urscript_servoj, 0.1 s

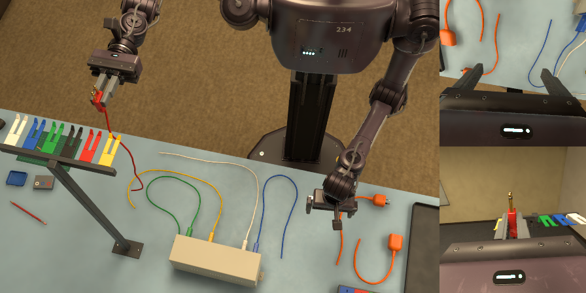R joints 59 147 -66 136 18 -5 111, 425 -493 753, 99 -12 7, -12 -99 0, 13. L joints 4 -2 -24 98 0 -103 24, 439 63 222, 0 0 -100, 0 -100 0, 110. Torso joints 927. Base. Camera 952 -91 1659, -43 -12 -89, -13 99 -7
servoj([1.0304, 2.5574, -1.1524, 2.3654, 0.3112, -0.0935, 1.9328]) # right
rq_move(226) # right
servoj([0.0771, -0.0336, -0.4107, 1.7103, -0.0002, -1.7948, 0.4121]) # left
rq_move(0) # left
set_torso([0.927])
set_base([0.000, 0.000, 0.0000])

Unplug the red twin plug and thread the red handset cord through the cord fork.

rq_move(255) # right
set_base([0.000, 0.000, -0.0001])
